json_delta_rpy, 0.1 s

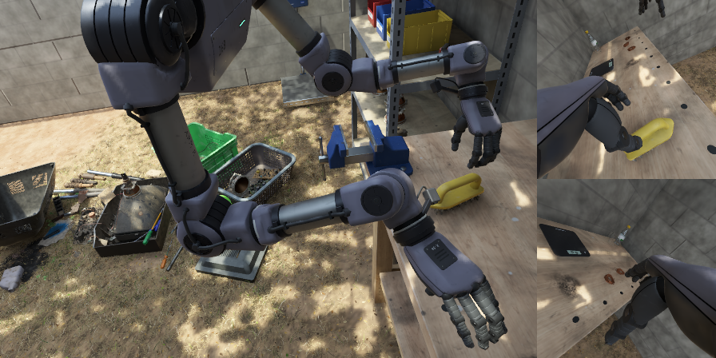R 480 -282 1083, 18 -18 -97, 69 -68 26, 96, tips 15 -12 123, 26 105 124, 5 106 125, -16 106 122, -40 102 103. L 554 179 1049, -14 -7 -99, -44 90 0, 61, tips 15 -9 125, 24 -85 126, 5 -84 125, -14 -85 122, -35 -82 111. Base. Camera 343 -656 1673, -28 73 -63, 96 23 -16

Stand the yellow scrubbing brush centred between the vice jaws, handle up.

{"left": {"position": {"x": 0.3, "y": -0.3, "z": -10.0}, "grip": 0.56, "thumb": {"thumb_x": 0.0, "thumb_y": -2.7, "thumb_z": 0.0}, "index": {"index_x": 0.1, "index_y": 2.5, "index_z": 0.0}, "middle": {"middle_x": 0.0, "middle_y": 2.5, "middle_z": 0.0}, "ring": {"ring_x": 0.1, "ring_y": 2.5, "ring_z": 0.0}, "little": {"little_x": 0.4, "little_y": 1.4, "little_z": -0.1}}}
